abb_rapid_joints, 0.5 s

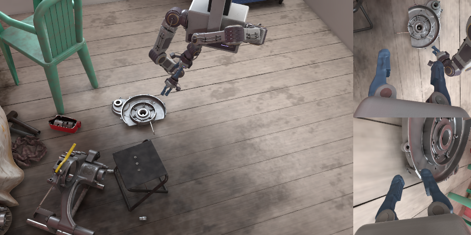R joints 19 20 32 71 -38 82 55, 76 -249 97, 51 -37 -78, 63 -45 63, 30. L joints 123 -20 72 112 39 8 -32, 220 -153 471, 18 -44 -88, -97 -25 -7, 72. Torso joints 14. Base. Camera 1514 125 1759, -60 -12 -79, -27 96 6
T_ROB_R: MoveAbsJ [19.4,19.9,31.9,71.4,-38.0,82.1,54.8], vmax, fine, tool0;
T_ROB_R: g_MoveTo 30.0;
T_ROB_L: MoveAbsJ [122.8,-19.8,71.6,112.3,39.5,8.2,-32.3], vmax, fine, tool0;
T_ROB_L: g_MoveTo 72.0;
Set_torso [13.9];
Set_base [0.0,0.0,0.0];

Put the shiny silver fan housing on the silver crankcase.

T_ROB_R: MoveAbsJ [13.6,19.3,45.3,53.7,-26.9,66.8,57.6], vmax, fine, tool0;
T_ROB_L: MoveAbsJ [122.8,-19.8,71.5,112.4,39.5,8.2,-32.3], vmax, fine, tool0;
Set_base [0.1,-0.1,0.0];
